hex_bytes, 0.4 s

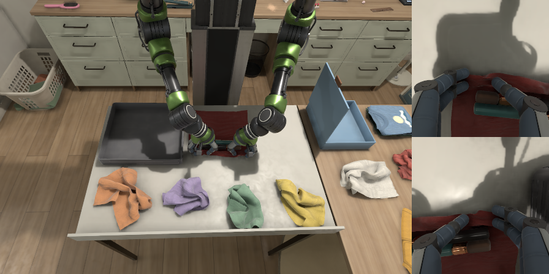R 12 850 491, 0 100 0, -100 0 9, 36, tips 0 -27 145, 12 26 147, -12 26 147. L 175 850 488, 0 100 0, -100 0 -3, 35, tips 0 27 145, 12 -26 147, -12 -26 146. Base. Camera 868, 3 83 55, 100 -3 0

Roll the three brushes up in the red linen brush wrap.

82A7FD800800800800B718007FB80C80080080080080080081F7FD7FC800800800B60800813803800800800800800800800800800
